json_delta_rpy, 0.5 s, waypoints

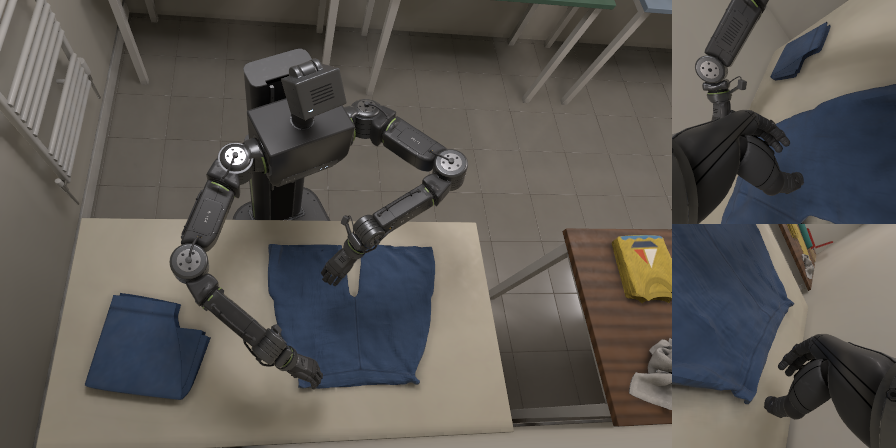R 659 -259 87, 31 -14 -94, 51 86 5, 37, tips 13 14 104, 18 64 105, 3 64 105, -11 65 102, -23 67 92. L 427 -60 149, 1 0 -100, -28 96 0, 37, tips 13 -15 104, 18 -64 105, 3 -64 105, -10 -65 102, -23 -66 91. Base. Camera 738 -388 1445, -31 28 -91, 45 88 12

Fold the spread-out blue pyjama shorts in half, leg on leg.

{"right": {"position": {"x": -0.2, "y": -0.6, "z": -27.7}, "rotation": {"roll": 1.5, "pitch": -0.9, "yaw": 0.2}, "thumb": {"thumb_x": -0.5, "thumb_y": 0.0, "thumb_z": 0.5}, "index": {"index_x": 0.0, "index_y": -0.2, "index_z": 0.5}, "middle": {"middle_x": 0.0, "middle_y": -0.1, "middle_z": 0.0}, "ring": {"ring_x": 0.0, "ring_y": -0.1, "ring_z": 0.0}, "little": {"little_x": 0.1, "little_y": -0.2, "little_z": 0.0}}, "left": {"position": {"x": -149.3, "y": -114.9, "z": -47.6}, "rotation": {"roll": -0.3, "pitch": 0.3, "yaw": -32.1}, "thumb": {"thumb_x": 0.1, "thumb_y": 0.1, "thumb_z": 0.0}, "index": {"index_x": 0.0, "index_y": -0.2, "index_z": 0.0}, "middle": {"middle_x": 0.0, "middle_y": 0.1, "middle_z": 0.2}, "ring": {"ring_x": 0.0, "ring_y": 0.1, "ring_z": 0.0}, "little": {"little_x": 0.1, "little_y": 0.1, "little_z": 0.0}}}
